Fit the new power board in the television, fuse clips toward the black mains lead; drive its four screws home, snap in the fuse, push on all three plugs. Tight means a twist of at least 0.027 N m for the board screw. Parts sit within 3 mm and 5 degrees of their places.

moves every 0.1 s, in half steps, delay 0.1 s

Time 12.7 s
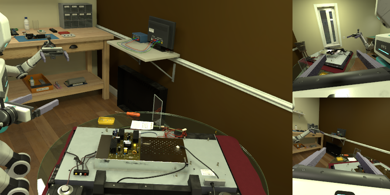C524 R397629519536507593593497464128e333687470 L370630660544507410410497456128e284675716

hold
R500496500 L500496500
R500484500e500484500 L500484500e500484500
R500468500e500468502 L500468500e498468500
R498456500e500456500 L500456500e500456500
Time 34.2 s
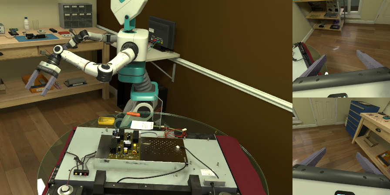C524 R337655787418557494492500600128e435636850 L357657598459571443419500559128e452628608

R503498503 L500498502 B445501466
B440502462
B436503460
B435503459
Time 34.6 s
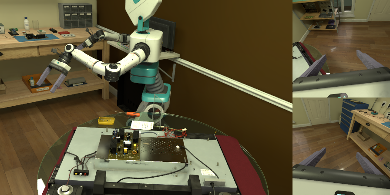C524 R370655802418557503504500600128e474636854 L368657613452571448426500567128e464628612

B435502459
B437502461
B441502463
B447502466
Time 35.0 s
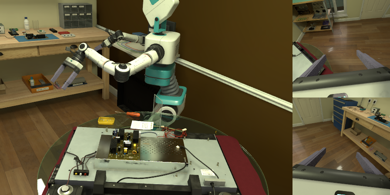C524 R407655814419557513516500599128e517636853 L382656626446571454435500576128e476628614

B454502471
B462501476
B472500482
R496502499 L500502498 B482500488
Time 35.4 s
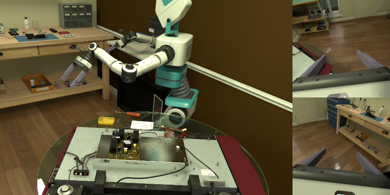C524 R431654819420557519523500597128e543636850 L391656634443571458441500581128e484628614

hold
B499500505
B500500516
B500500528
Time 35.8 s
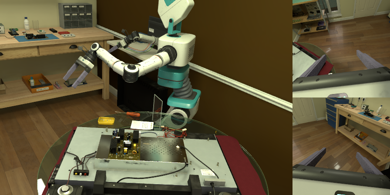C524 R430655817420557518522500597128e542636848 L394657631444571458440500580128e488628612

R501498496 L503498497 B500500539
L501500496 B499500549
R499500498 B499500558
B500500565
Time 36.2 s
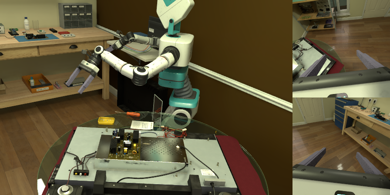C524 R418655795418557506508500600128e524636842 L410656606450571450429500570128e505628601

L500502498 B500500570
R498502500 B500500574
B500500576
B500500576
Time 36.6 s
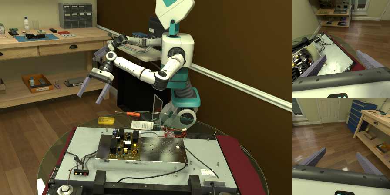C524 R406655758419557488485500599128e498636829 L440657572463571440415500553128e534627589

B500500573
B500500569
B500500563
B500500556
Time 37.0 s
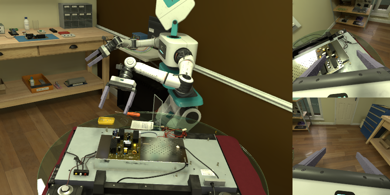C524 R402655722423557471465500594128e477636810 L475657548476571434406500533128e564627584

B500500546
R501498502 L498498501 B500500536
B500500525
R499500504 L498500501 B500500513
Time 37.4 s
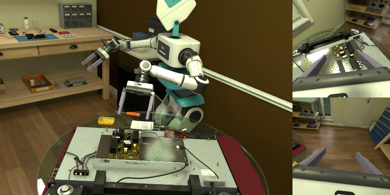C524 R403655703427557462454500589128e467636799 L496657538484571431403500522128e580628584

L498500501
L498500501
hold
R500500500
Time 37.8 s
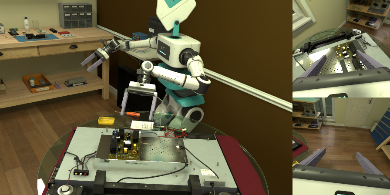C524 R403655702427557462453500588128e467636799 L497657538485571431402500522128e580628584

hold
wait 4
L494516492504494499483
L485534484508488500460
L480546481511484499460
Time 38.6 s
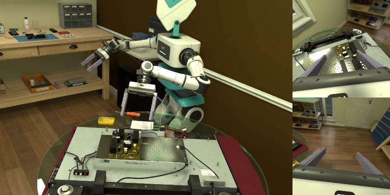C524 R403655702427557462453500588128e467636799 L496659536487573432402500518124e576629585

L479550478511484499460
L479552478513484499471
L480548481511484499479
L484536484508486500500
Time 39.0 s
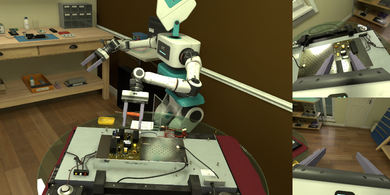C524 R403655702427557462453500588128e467636799 L491670532496579439400500506053e565633587

L486524488506490500500
L493512494
hold
hold
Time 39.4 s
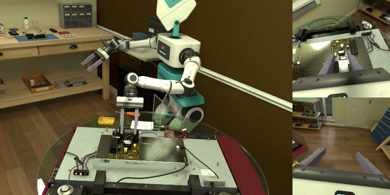C524 R403655702427557462453500588128e467636799 L489675530501581442400500500052e560634588

hold
hold
hold
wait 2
L501514488500500500492
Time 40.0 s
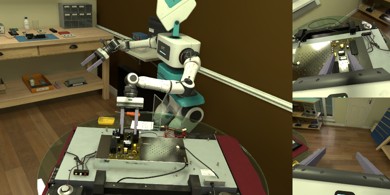C524 R403655702427557462453500588128e467636799 L489675530500581441400500500052e560634588

L500526475
L499530473
L500530477
L501526486
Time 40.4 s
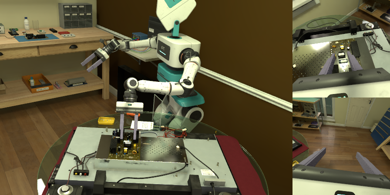C524 R403655702427557462453500588128e467636799 L489681524501581442400500500044e559635589

L500520494
L499510498
hold
hold
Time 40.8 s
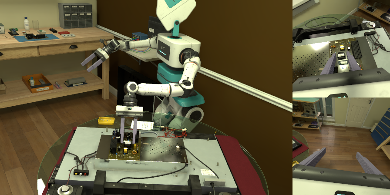C524 R403655702427557462453500588128e467636799 L489684523500581441400500500044e559636589

L500500500500500500460
L500500500500500500460
L500500500500500500460
hold
L500500500500500500490
L500500500500500500490
L500500500500500500490
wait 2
L502480500
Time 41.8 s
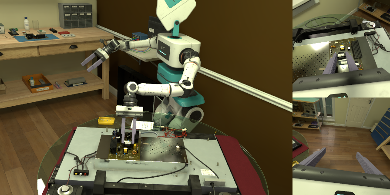C524 R403655702427557462453500588128e467636799 L489684523500581441400500500036e559636589

L507460504
L528452519
L556460539
L576474550
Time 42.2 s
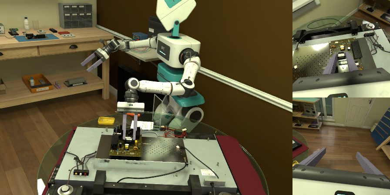C524 R403655702427557462453500588128e467636799 L493677526500581441400501500036e567634587

L583484554
L585486556
L587486557
L587488557
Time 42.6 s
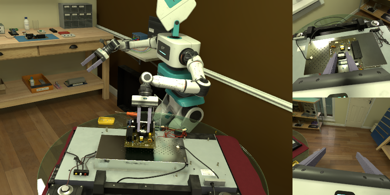C524 R403655702427557462453500588128e467636799 L511674538500580441400500500036e589627585

L587488557
L581488555
L574488549
L560492540
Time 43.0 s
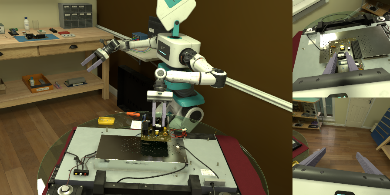C524 R403655702427557462453500588128e467636799 L530672550500580441400500500036e607613589

L542492529
L523494516
hold
L500498500
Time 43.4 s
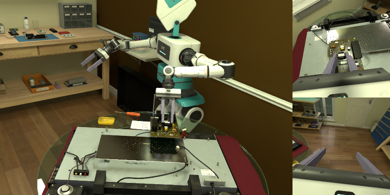C524 R403655702427557462453500588128e467636799 L538671555501581441400501500036e612607591

hold
hold
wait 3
L526498496
L553500493e549456533
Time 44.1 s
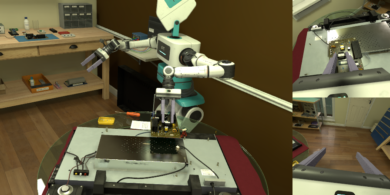C524 R403655702427557462453500588128e467636799 L538671555500581441400500500036e613605592

L577502488e564440551
L590502487e567438562
L596504487
L594504488
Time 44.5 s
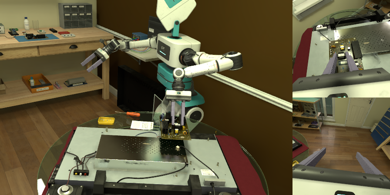C524 R403655702427557462453500588128e467636799 L555672552500581441400500500036e627593605

L594504488
L594504486
L592506486
L588512487
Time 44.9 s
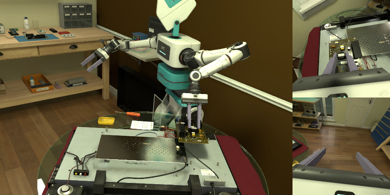C524 R403655702427557462453500588128e467636799 L576674548500581441400500500036e637585620

L567526488
L546540491
L526550494
L514550495
